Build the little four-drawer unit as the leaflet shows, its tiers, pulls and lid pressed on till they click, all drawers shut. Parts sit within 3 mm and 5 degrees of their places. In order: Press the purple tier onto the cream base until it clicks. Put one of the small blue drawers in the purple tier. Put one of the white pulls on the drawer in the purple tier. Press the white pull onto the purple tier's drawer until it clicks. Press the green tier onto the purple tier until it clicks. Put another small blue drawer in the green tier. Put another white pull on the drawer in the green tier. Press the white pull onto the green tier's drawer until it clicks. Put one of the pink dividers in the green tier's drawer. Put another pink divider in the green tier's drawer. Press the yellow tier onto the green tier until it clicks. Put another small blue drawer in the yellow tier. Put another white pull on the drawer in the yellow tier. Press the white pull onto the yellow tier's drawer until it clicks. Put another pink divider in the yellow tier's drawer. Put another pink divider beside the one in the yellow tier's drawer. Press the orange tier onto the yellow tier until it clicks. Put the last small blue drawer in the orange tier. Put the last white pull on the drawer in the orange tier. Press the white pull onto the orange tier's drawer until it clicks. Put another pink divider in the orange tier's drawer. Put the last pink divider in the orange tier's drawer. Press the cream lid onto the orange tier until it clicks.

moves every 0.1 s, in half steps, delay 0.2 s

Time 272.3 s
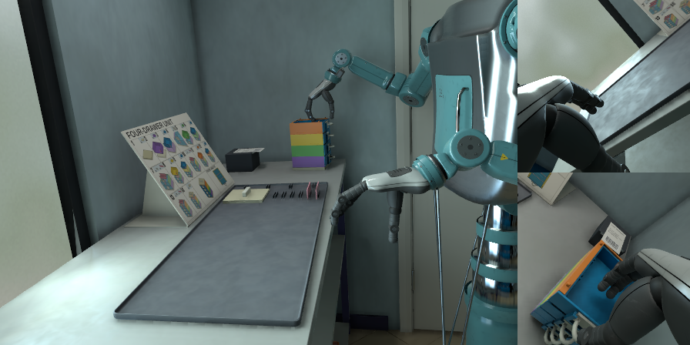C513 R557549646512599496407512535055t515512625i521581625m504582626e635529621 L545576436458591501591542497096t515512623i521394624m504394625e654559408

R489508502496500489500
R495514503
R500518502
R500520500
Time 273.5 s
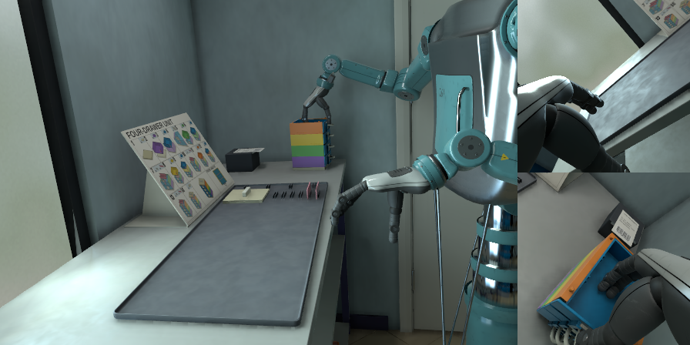C513 R554555646521597492409523535057t515509624i521580625m504582625e631525623 L545576436458591501591542497096t515512623i521394624m504394625e654559408

R502536500i500503500m501501500
Rt501508500i501504500
Rt501509500i501505501m501502500
Rt501511500i501506501
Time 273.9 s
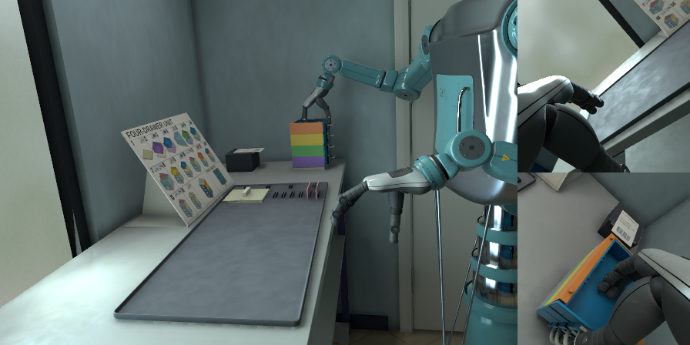C513 R553555646521597493409523535058t514507624i521579625m504580625e630525623 L546576435458591501591542497096t515512623i521394624m504394625e654559408

Rt501512500m500503500
R504532499t501512500i500507500m500501500
R504526499t501513500m499500500
R502518498t501513500i500507500
R502512500t502513500
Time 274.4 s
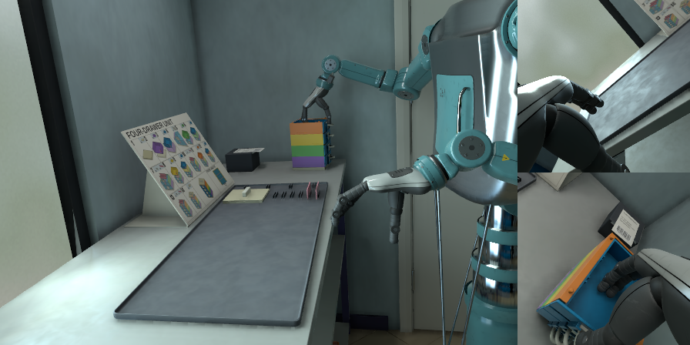C513 R554555646522597492409523535058t515508624i521580625m505583625e630525623 L546576435458591501591542497096t515512623i521394624m504394625e654559408

R500506500
R500500500t502512500
R498490500i501502500
R498480500i500497500
